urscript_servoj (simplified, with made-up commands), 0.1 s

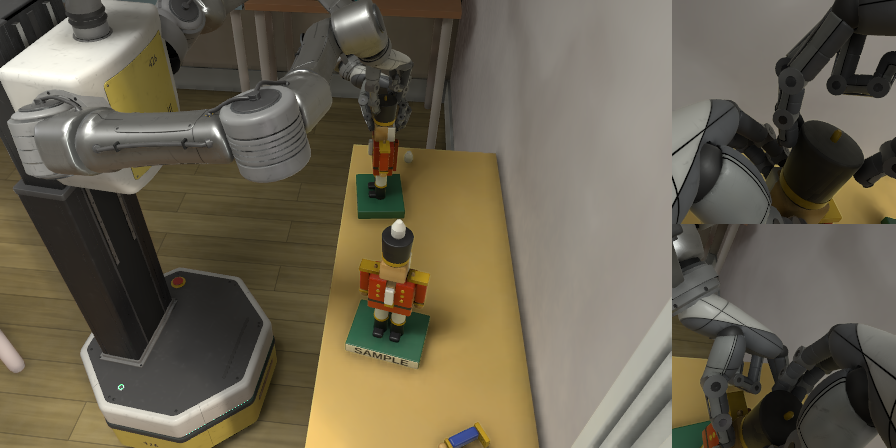R joints 100 31 -77 106 78 -56 44, 569 172 275, -1 -1 -100, 51 86 -1, 44, tips 14 21 134, 26 81 136, 7 82 135, -11 46 61. L joints 52 85 -55 124 -129 25 -69, 571 182 212, 20 -81 -54, -97 -23 0, 37, tips 14 -24 134, 26 -77 135, 6 -77 135, -11 -46 60. Torso joints 639. Base. Camera 689 -835 899, -16 70 -70, 98 21 -1
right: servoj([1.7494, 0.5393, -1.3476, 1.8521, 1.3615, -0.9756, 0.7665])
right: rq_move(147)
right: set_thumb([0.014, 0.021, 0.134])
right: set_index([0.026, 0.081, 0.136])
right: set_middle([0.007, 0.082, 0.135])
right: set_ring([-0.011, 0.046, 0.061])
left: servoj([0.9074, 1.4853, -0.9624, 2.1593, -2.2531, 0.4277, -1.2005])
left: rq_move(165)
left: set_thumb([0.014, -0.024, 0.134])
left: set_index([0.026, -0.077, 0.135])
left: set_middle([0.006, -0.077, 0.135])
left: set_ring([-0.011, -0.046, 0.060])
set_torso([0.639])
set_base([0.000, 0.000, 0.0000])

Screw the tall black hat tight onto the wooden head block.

right: servoj([1.8033, 0.4815, -1.4028, 1.9006, 1.1570, -1.2152, 1.3866])
right: rq_move(185)
right: set_thumb([0.014, 0.028, 0.133])
right: set_index([0.025, 0.077, 0.135])
right: set_middle([0.007, 0.077, 0.134])
right: set_ring([-0.011, 0.046, 0.062])
left: servoj([0.9055, 1.4854, -0.9611, 2.1589, -2.2552, 0.4280, -1.1982])
left: rq_move(202)
left: set_thumb([0.015, -0.064, 0.119])
left: set_index([0.024, -0.057, 0.130])
left: set_middle([0.006, -0.059, 0.129])
set_base([0.000, 0.000, 0.0001])
